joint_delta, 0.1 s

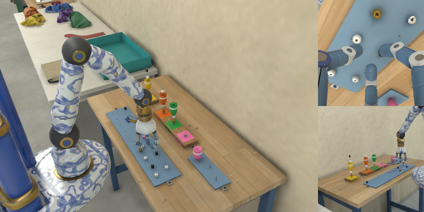R joints 23 13 0 133 0 34 -12, 361 -125 76, 1 0 -100, 98 -19 1, 27, tips 0 -22 146, 19 11 147, -19 11 146. Torso joints 513. Base. Camera -287 -910 979, 56 60 -57, 71 -71 -5

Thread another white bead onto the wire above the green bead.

R515499487539508467501501t500500500i500500500m500499500 B500500500
